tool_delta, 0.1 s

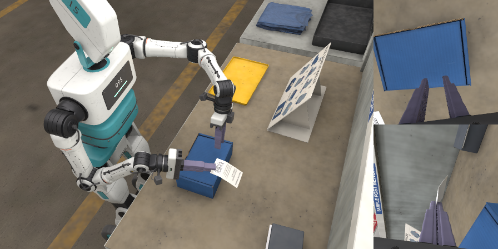R 24 999 710, 98 18 -3, -18 98 0, 0. L 61 1041 862, -7 98 -16, 40 18 90, 30. Base. Camera 1187, -5 73 68, 100 7 0

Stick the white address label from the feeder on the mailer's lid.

R498499505500499500501 L496503500500500499500 B496500494
